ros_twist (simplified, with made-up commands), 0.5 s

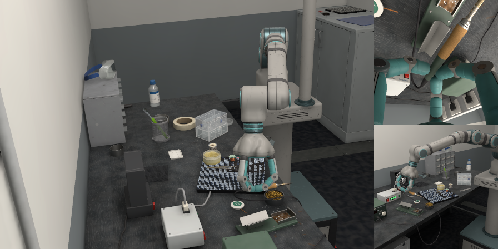R 375 776 132, 11 35 -93, -18 93 33, 9, tips 0 -21 161, 6 6 160, -11 7 158. Camera 735 1834 849, -14 -91 -40, -98 18 -6

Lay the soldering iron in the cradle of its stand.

twist: {linear: {x: 0.051, y: 0.050, z: -0.015}, angular: {x: -0.04, y: -0.09, z: 0.25}}
gripper: {position: 0.000}
thumb: {thumb_x: 0.000, thumb_y: 0.000, thumb_z: 0.000}
index: {index_x: 0.000, index_y: 0.000, index_z: 0.000}
middle: {middle_x: 0.000, middle_y: 0.000, middle_z: 0.000}
